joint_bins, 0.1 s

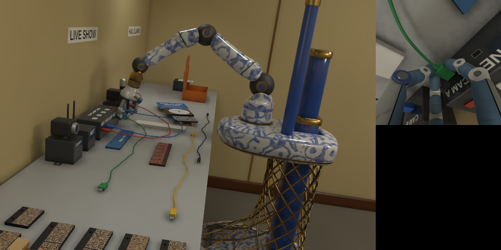R joints 6 50 18 79 -22 40 8, 672 50 47, 24 0 -97, 95 20 24, 15, tips 0 -14 148, 22 8 149, -8 -2 142. Torso joints 527. Base. Camera 254 1697 508, 7 -96 -27, -99 -10 12

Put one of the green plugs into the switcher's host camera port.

128 126 128 133 128 126 129 0 128 128 128 128 128 128 128 128 128 128 128 128 128
